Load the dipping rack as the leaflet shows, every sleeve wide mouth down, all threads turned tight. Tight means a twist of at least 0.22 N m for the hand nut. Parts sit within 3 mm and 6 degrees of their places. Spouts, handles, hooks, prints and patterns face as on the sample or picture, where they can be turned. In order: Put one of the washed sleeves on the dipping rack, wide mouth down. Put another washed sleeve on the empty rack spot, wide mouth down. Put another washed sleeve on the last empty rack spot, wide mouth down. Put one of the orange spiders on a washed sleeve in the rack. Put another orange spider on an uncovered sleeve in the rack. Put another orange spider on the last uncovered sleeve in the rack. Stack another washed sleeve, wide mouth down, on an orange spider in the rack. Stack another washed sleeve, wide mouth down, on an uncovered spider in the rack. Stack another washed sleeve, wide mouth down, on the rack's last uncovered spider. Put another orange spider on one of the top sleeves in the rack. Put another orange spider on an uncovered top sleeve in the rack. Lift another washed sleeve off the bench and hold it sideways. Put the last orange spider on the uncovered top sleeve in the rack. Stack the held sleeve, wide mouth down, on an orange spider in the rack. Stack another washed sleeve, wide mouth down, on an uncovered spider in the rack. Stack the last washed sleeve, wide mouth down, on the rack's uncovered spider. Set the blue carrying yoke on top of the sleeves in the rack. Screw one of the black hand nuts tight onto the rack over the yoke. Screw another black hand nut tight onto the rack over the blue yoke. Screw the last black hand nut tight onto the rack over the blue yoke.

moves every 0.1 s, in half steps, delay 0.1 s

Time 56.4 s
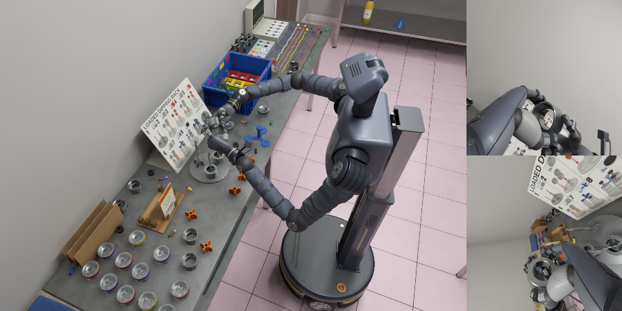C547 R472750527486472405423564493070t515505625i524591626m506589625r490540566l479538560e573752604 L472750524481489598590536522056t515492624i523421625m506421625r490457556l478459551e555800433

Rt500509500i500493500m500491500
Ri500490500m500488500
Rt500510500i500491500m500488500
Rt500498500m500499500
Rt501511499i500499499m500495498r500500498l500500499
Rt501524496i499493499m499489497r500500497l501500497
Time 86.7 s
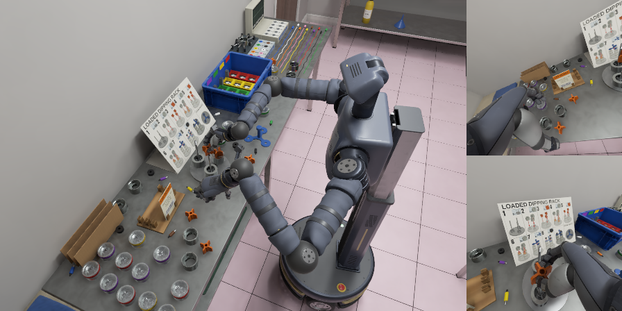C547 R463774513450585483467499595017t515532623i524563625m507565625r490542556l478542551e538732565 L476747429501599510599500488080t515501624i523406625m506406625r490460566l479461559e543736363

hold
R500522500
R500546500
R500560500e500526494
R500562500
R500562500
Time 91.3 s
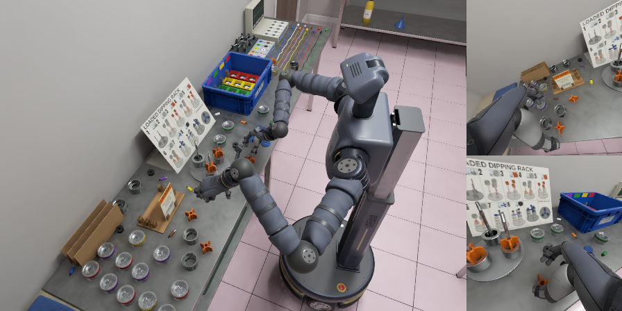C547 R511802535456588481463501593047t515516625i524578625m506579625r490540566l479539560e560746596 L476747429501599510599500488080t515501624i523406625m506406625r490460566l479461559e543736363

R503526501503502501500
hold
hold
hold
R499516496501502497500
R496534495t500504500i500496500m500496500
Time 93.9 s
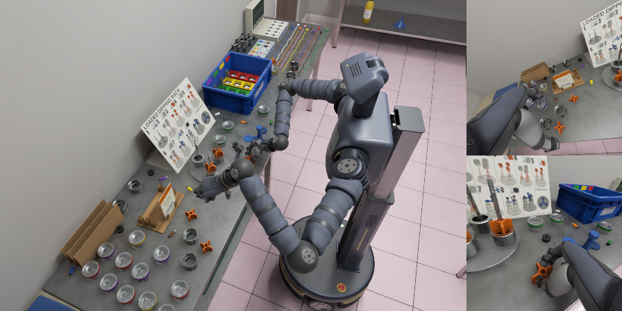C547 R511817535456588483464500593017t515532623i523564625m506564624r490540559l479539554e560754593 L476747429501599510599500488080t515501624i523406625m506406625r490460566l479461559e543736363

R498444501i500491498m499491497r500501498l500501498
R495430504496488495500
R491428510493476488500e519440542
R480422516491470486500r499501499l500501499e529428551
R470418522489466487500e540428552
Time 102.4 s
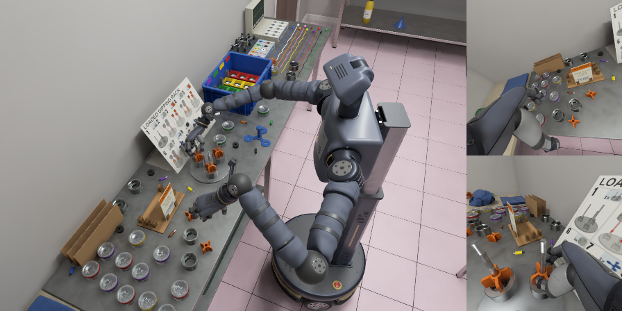C547 R447804532517582445406496465021t515530623i523566625m507566625r490543556l478542551e536754589 L472747411500599510600500502080t515501624i523406625m506406625r490460566l479461559e548736355

Rt500490500i500509500m500508500r500498504l501498502
Rt500491501i500506500r500499503l501498503
Rr500498507l501498506
Rr500499504
Rl500499503
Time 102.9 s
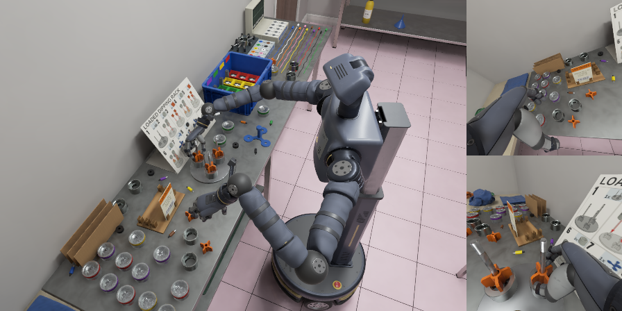C547 R447804531517582445406496465039t515520624i523574625m507574625r490541561l479539556e536754589 L472747411500599510600500502080t515501624i523406625m506406625r490460566l479461559e548736355

Rr500500502l500500502
hold
Rr500500502l500500502
R501494502r500500502
R499474509
R494452519502502499500r500499501
R484448544509512501500
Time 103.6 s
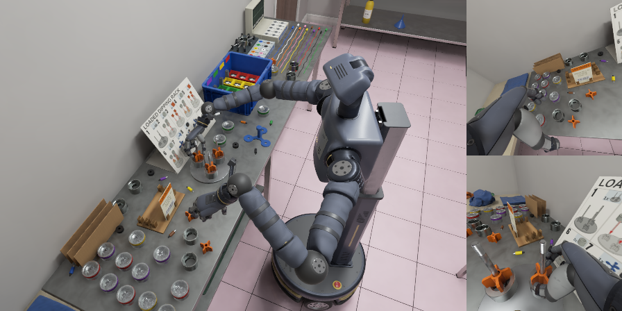C547 R447802532517582445406496465040t515519624i523574625m507575625r490541565l478539560e536753590 L472747411500599510600500502080t515501624i523406625m506406625r490460566l479461559e548736355

R480456569518522502500
R489470589522528501500
R504478599523528500500e532452548
R526478595525528499500
R546472586528526501500
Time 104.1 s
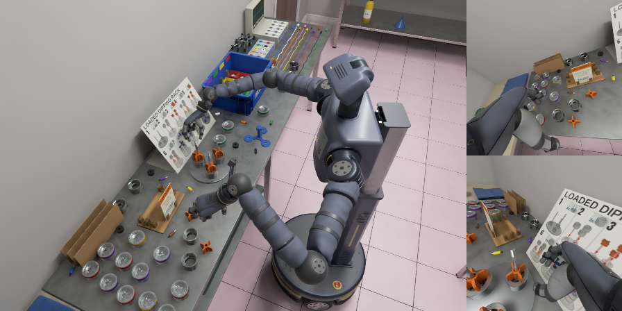C547 R444791554506591458401500486040t515519624i523574625m507575625r490540566l478539560e543739602 L472747411500599510600500502080t515501624i523406625m506406625r490460566l479461559e548736355

R564468572527526499500
R575462562527526499500
R582458549527524499500
R581458541525522498500
R566466529520518497500
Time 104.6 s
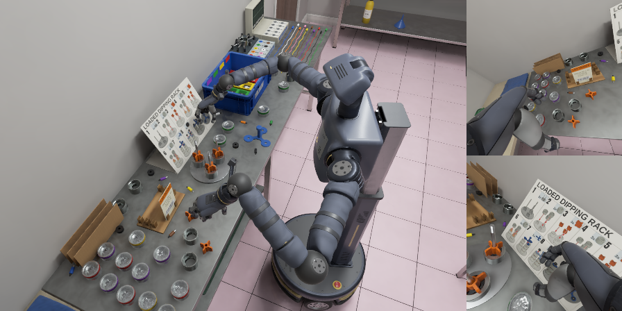C547 R460783571499598479400501508040t515519624i523574625m507575625r490540566l478539560e558731613 L472747411500599510600500502080t515501624i523406625m506406625r490460566l479461559e548736355

R545476518514512497500
R522488507508506497500
R507496502
hold
hold
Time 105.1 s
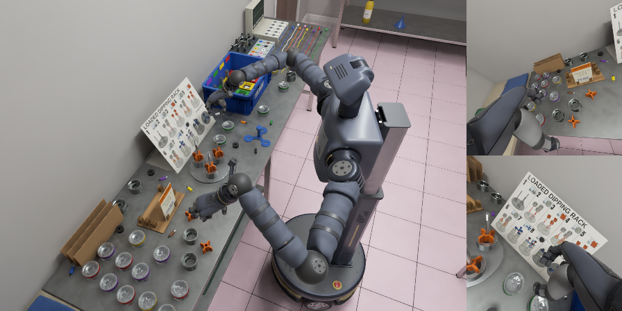C547 R471778576499600491402500518040t515519624i523574625m507575625r490540566l478539560e566728617 L472747411500599510600500502080t515501624i523406625m506406625r490460566l479461559e548736355

hold
hold
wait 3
R502502499 B504500504
B517500514
B533501528
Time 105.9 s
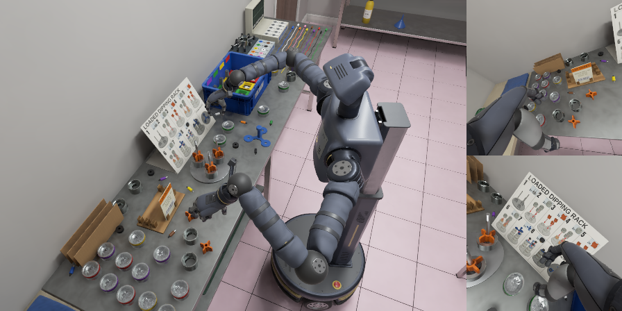C547 R470777576499600490401500517040t515519624i523574625m507575625r490540566l478539560e565728617 L472747410499600510600500502080t515501624i523406625m506406625r490460566l479461559e548736355

R489504498 L489506498 B545502540
R483506493 B548502543
R492502495 B542502536
B529501525
hold
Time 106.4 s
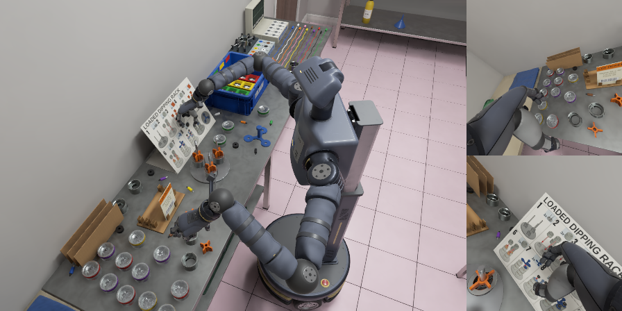C547 R433779555501600491400502504040t515519624i523574625m507575625r490540566l478539560e523728610 L457748392499599510599499516080t515501624i523406625m506406625r490460566l479461559e542736348

R515492507
R515494507 L515492505
hold
hold
hold
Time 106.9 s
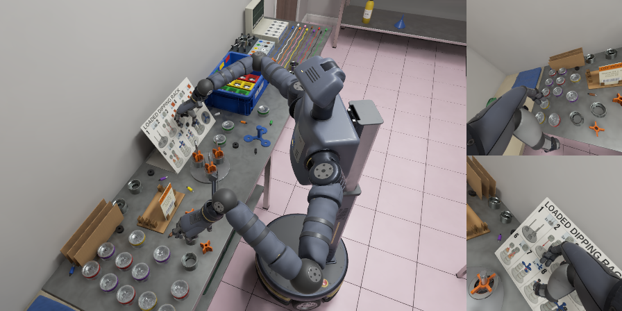C547 R435777556500600490400500504040t515519624i523574625m507575625r490540566l478539560e523728610 L460747393498600510599500516080t515501624i523406625m506406625r490460566l479461559e542736348

hold
hold
hold
hold
L492524503500502500500
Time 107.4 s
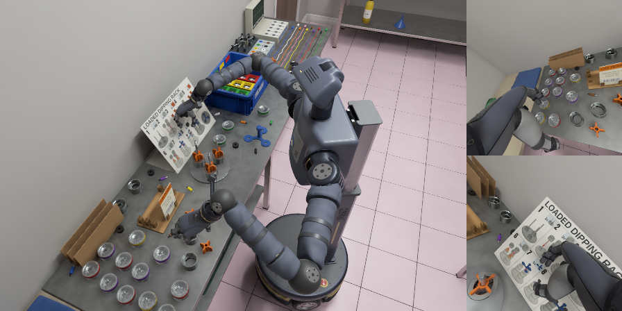C547 R435778556500600490400501504040t515519624i523574625m507575625r490540566l478539560e523728610 L459747393498600510599500516080t515501624i523406625m506406625r490460566l479461559e542736348

L488550507497504499500
L485572512496504499500
L480584516496504499500
L476592517496506499500
L474594518496506499500
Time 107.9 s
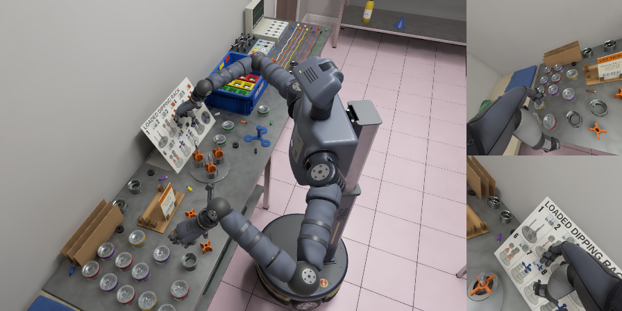C547 R435778556500600490400501504040t515519624i523574625m507575625r490540566l478539560e523728610 L455764395500600507599500512080t515501624i523406625m506406625r490460566l479461559e542740349

L474594518496506499500
L477592519496506501500
L478594516496506501500
L482594515496506499500
L485592512494506500500e492528513
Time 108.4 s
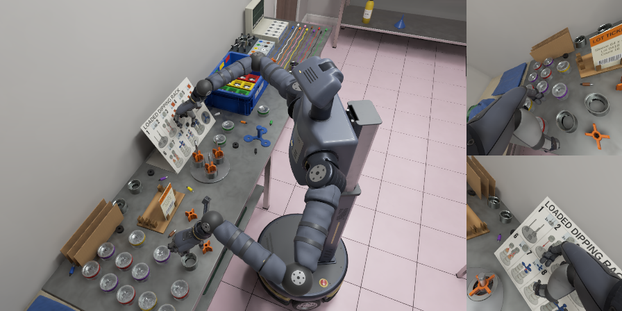C547 R435778556500600490400501504040t515519624i523574625m507575625r490540566l478539560e523728610 L449789400500600503600500506080t515501624i523406625m506406625r490460566l479461559e539750353

L488588509494506500500
L495568504
L500546500500502500500
L500524500501502502500
hold
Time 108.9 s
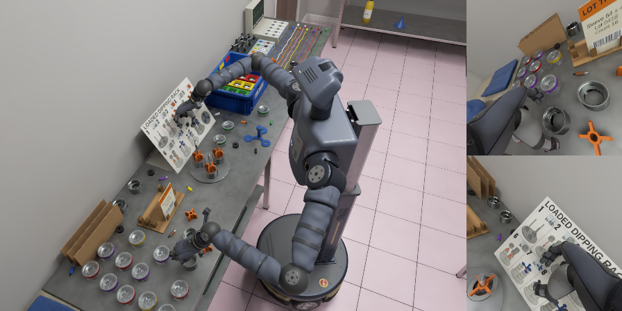C547 R434778556500600490400501504040t515519624i523574625m507575625r490540566l478539560e523728610 L447808401500600500600500502080t515501624i523406625m506406625r490460566l479461559e538757356

hold
hold
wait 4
L497516499
L496534499t500496500i500504500m500504500
L498544501499500498500i500502500m500502500
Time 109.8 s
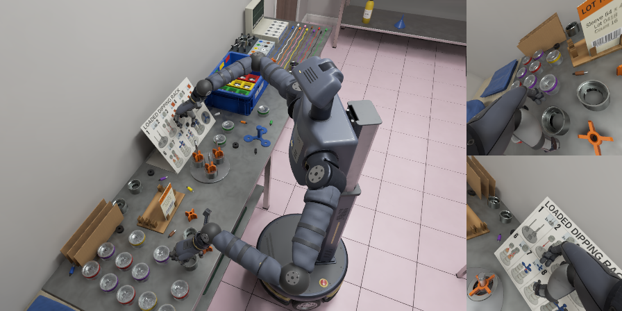C547 R434778556500600490400501504040t515519624i523574625m507575625r490540566l478539560e523728610 L446809401500600500600500502080t515501624i523406625m506406625r490460566l479461559e538758356

L500542500t500485501i500507501m500507500r500499498l500500498
L500534500t500497500i500502500m500502500r500499500l501500500
L500524500t500490500i500506500m500507500r500499498l500500499
L500514500t500506499i500498499m500498500r500500501l500500501
Lt500507499l500500501
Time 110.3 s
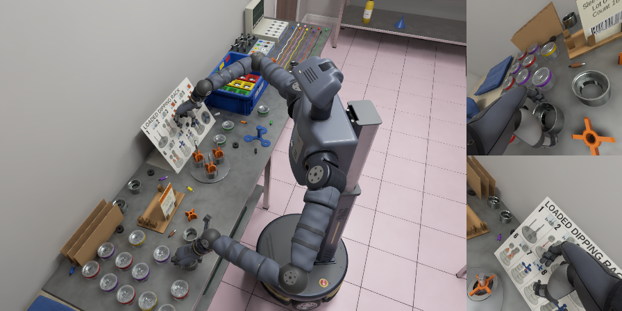C547 R435778556500600490400501504040t515519624i523574625m507575625r490540566l478539560e523728610 L446819401501600500600499502063t515491625i523413626m506413625r490459565l479461558e538762358

L500500500
Lt500496500i500505500m500505500
Lt500487500i500513500m500512500
Lt500487500i500513500m500512500
Lt500499500i500501500m500499500
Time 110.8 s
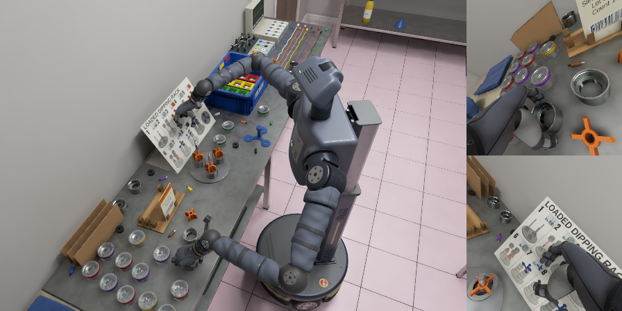C547 R434778556500600490400501504040t515519624i523574625m507575625r490540566l478539560e523728610 L446820401501600500600499502061t515492624i523416625m506415625r490460566l479461559e538762358

Lt501487499i500504500m500503499r500500498l500500499
Lt502474497i499510500m500509498r500500497l500500497
Lt502468495i499514499m500513497l501500497
Lt502470495i499515498m500513497r500500497
Lt502468493i498519497m500517496r500500497l501499498
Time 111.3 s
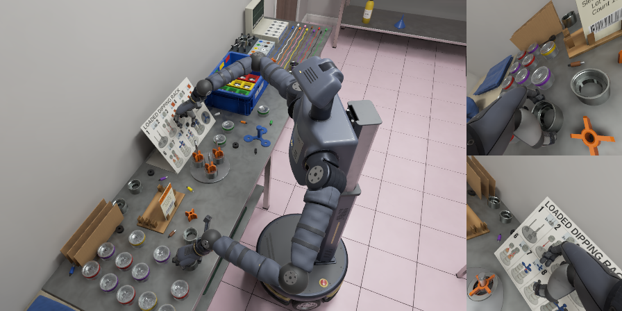C547 R434778556500600490400501504040t515519624i523574625m507575625r490540566l478539560e523728610 L446820401501600500600499502056t515488625i524417625m506417625r490460562l479460556e538762358

Ll500500498
Lt503468493r500500497l500500498
Rt500496500i500505500m500504500 L500494500l500500498
R499496492492504496500t500487500i500513500m500513500 L500474500r500500497l500499498
R498492484486508490500t500481500i500519500m500519500 L500448500501500502500
R496488478477512485500 L501432502511496502500
R495486474472514482500 L501428504522492501500r499499499l500499499
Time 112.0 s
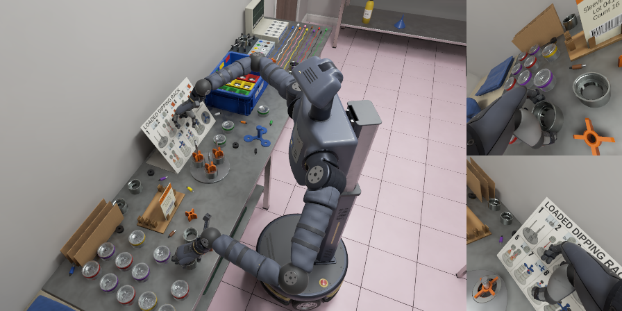C547 R434777554505598483400506507070t515504625i524590625m507590625r490540566l478539560e521728609 L446813401500600501600500503056t515488625i524417625m506418625r491460558l479460553e539759357

R496486472472514480500i500502500 L502430512530490502500
R496488472472514480500 L503434520533490503500
R495486470472514482500 L505438530535490502500r500499499l500499499
R498488471472514482500 L503438539535490502500
R498488471472514480500 L502438548533490503500e501490496
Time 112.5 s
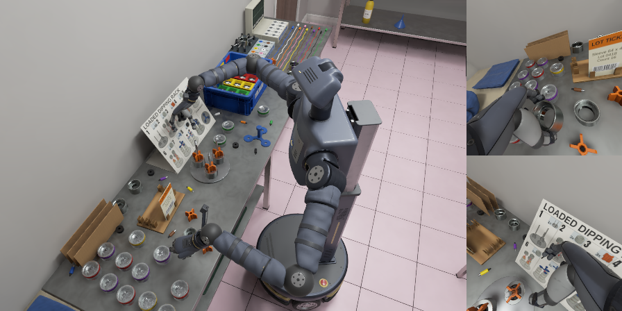C547 R433773545517589457405526516080t515500624i524594625m507594625r490540566l478539560e516729606 L446795408497595530599499512056t515488625i524417625m506418625r490458557l478458551e541755354

R496488472470516481500 L503438556534488505500r500498499
R496488472470516481500 L502440563534488505500
R498488471472514480500 L500444570536490504500
R498488471472514480500 L497446575536490504500
R497490469472514482500 L496450578534490505500
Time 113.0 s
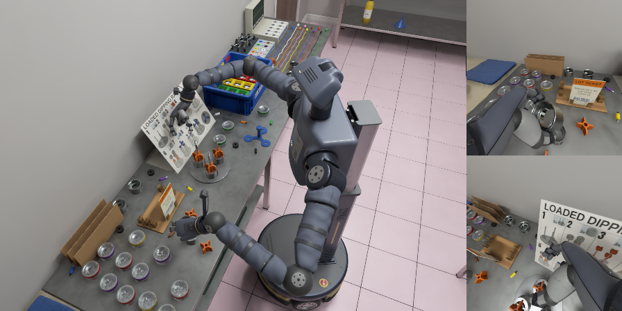C547 R433769536524572434413546519080t515499624i524594625m507594625r490540566l478539560e513730604 L446781423490583554598498521056t515488625i524417625m506418625r490457556l478458551e540756355

R497490469472514482500 L496452582534490507500
R498490471472516480500e491504493 L493452587534490507500
R498488471470516481500 L492456590534490507500
R499488468470514483500 L489460589533490509500
R499492468472514482500 L488464591533490509500
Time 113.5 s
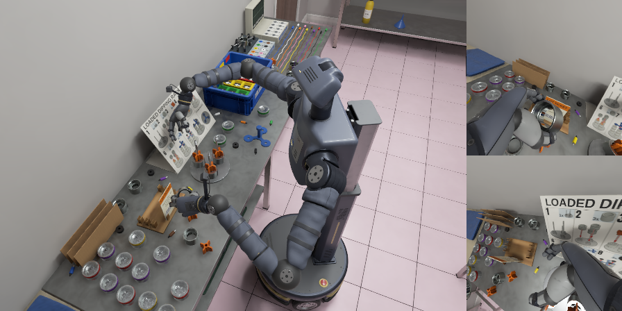C547 R432765527523547415426565515080t515499624i524594625m507594625r490540566l478539560e511732602 L444768447480561576596496529056t514488625i523417625m506418625r490457556l478458551e532765364

R499490468472516480500 L484464593535490509500
R499490468472516480500 L484468591535490509500e470556581
R501488468470514481500 L483470589533492509500e474554586
R501488468470514481500 L484472585533492509500t505467493e482552592
R501490468472514482500 L483474576531492510500
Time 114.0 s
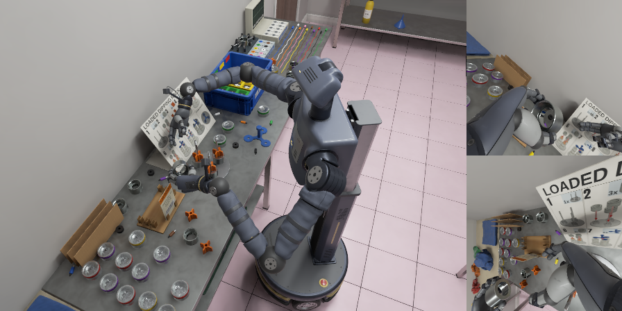C547 R431761517516515402442581503080t515499624i524594625m507594625r490540566l478539560e511738600 L439757474468530590593493536056t514489624i523418625m506418625r490457556l478458551e523783390

R500490466472514482500 L486478560524494508500
R500490466472514480500 L491486541517496507500
R502490465472516480500 L496492518510498503500
R502488463472516482500e501514497
R502488465472514482500e499512496
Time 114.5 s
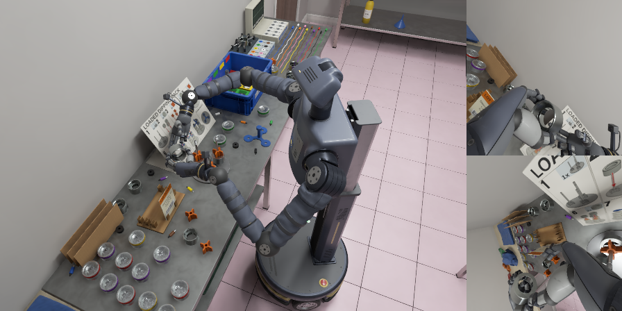C547 R430758508502488401456589488080t515499624i524594625m507594625r490540566l478539560e511742599 L435753486463513592592491538056t514489625i523417625m506418625r490457556l478458551e523789402

R501490468472514482500 L502496499
R502494476478512487500
R502494482486508490500
R501496491492504495500
R501498496497500499500
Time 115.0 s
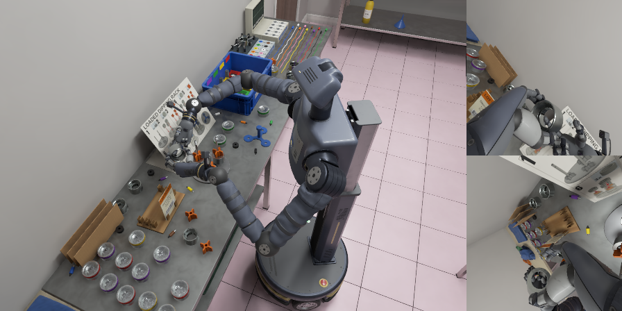C547 R430755501489469405466591475080t515499624i524594625m507594625r490540566l478539560e511746599 L435753486463513592592491538056t514489625i523418625m506418625r490457556l478458551e523789402

hold
hold
R508496482498498501500 Lt506467493m499516497
R517494464t500504500i500496500m499496500
R520494456498498501500t500507501i500496501
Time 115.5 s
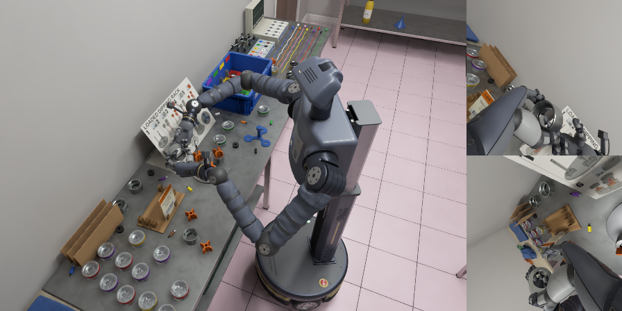C547 R431754499490468406466590473079t515500624i524594625m507594625r490540566l478539560e510746597 L435753486463513592592491538056t515489625i523417625m506418625r490457556l478458551e523789402

R517494460t500503500i500497500m500497500
R515494465t500507500i500496500m500497500l501500499 L502498499
R512496474t501514500i500492500m500493500r500500497l501501497
Rt500498500i500501500m500500501r500500501l501500500 Lt503467493m501515497
R503498497m500502500r500500501l500500501
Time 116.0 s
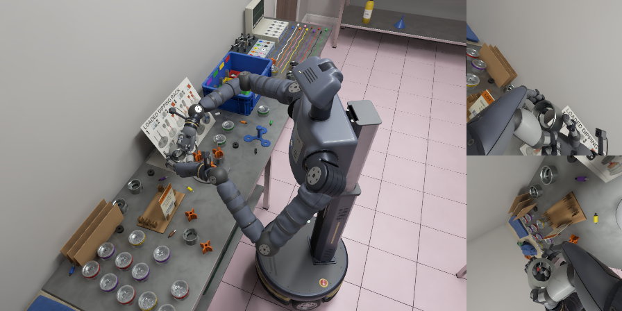C547 R434753490491467406466590472063t515510625i524587625m506588625r490540565l479539558e508745596 L435753486463513592592491538056t516489625i523417625m505419625r490457556l478458551e523789402

Rt499491499
Rt500497500i500490500m500490500
Rt500499500i500488500m500488500
Ri500489500m500488500
Rt500504500i500502500m500501499 Lt502467493
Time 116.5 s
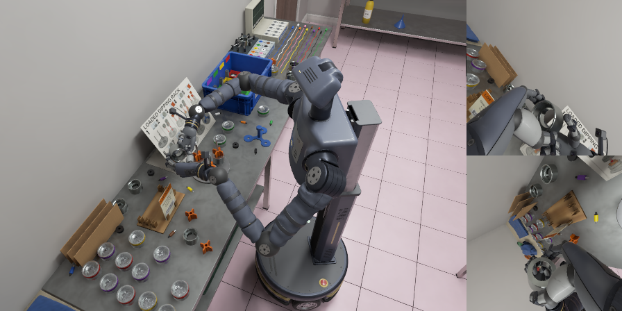C547 R435753490491468406466590472065t515503625i524582626m506583626r490540566l479539559e508745596 L436753486463513592592491538056t516489625i523418625m506419625r490457556l478458551e523789402

Rt501515500i499499500m500498499r500501498l500500498
Rt501526498i499493499m500492497r500500497l501500497
Rt502529496i499487499m500486497r500500497
Ri499486498r500500497l501501497
Rt502530494i499481497m499480496r500500497
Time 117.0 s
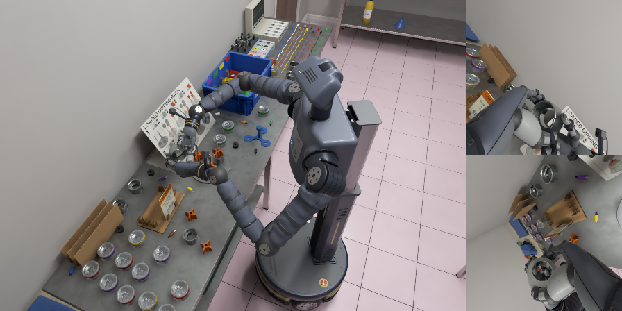C547 R435753490491467406466590472057t515511625i524582626m506583625r490540563l479539557e507745596 L436753486463513592592491538056t516489625i523418625m506419625r490457556l478458551e523789402

Rr500500497l500500498 Lt501467493
Rr500500497l500500498
Rt502531494l500500498
Rr500501497l500501498
Lt500483498i500509499m500508499
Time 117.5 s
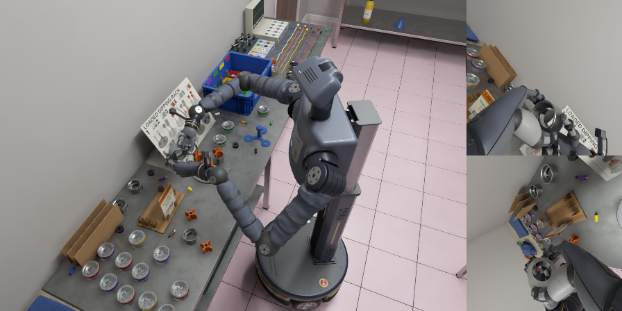C547 R435753490491467406466590472056t515510625i524581625m506582625r490540559l479540553e508745596 L436753486463513592592491538056t515489625i523418625m506419625r490457556l478458551e523789402

Lt501500500i500501500m500501500
Rr499501499l500501499 Lt500501500i500498500m500499500
L502500499t500502500i500497500m500497500
Lt500502500i500496500m500496500
Rr500501499 Lt500507500i500493500m500492500r500501502l500501501
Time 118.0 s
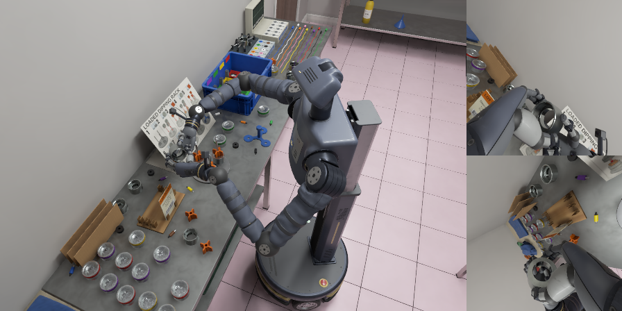C547 R435754490491468406466590472056t515511625i524581625m506582625r490542557l478541551e508745596 L436753486463513592592491538063t515493625i523415625m506416626r490457556l478458551e523789402

Lt500510500i500490500m500490500r500504504l501502505
Lt500507500i500493500r500501505l500501503
Li500497500r500501503l501502505
Lr500499504l500501504
Lt500499500
